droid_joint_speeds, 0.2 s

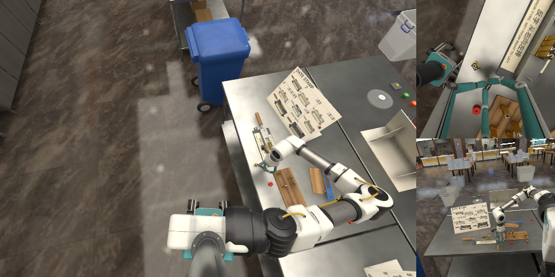R joints 56 75 -82 111 -108 70 -60, 366 -339 887, 0 0 -100, 15 -99 -1, 7, tips 0 -3 198, 11 5 199, -13 6 199. Torso joints 493. Base. Camera 36 -9 1996, 42 2 -91, 4 -100 -1

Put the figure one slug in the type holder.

[0.11, 0.12, 0.10, 0.22, 0.02, 0.15, 0.16, 1.00, 0.000, 0.000, 0.000, 0.000, 0.000, 0.000, 0.000, 0.000, 0.000, 0.000, 0.000, 0.000, 0.00]
